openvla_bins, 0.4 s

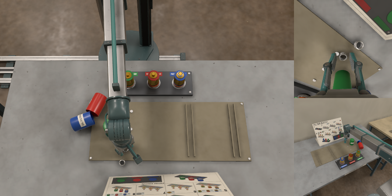R -86 200 1174, 2 42 91, -77 59 -26, 38. Base. Camera 1167, -2 -42 -91

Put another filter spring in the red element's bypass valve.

128 128 128 128 128 128 45 128 128 128
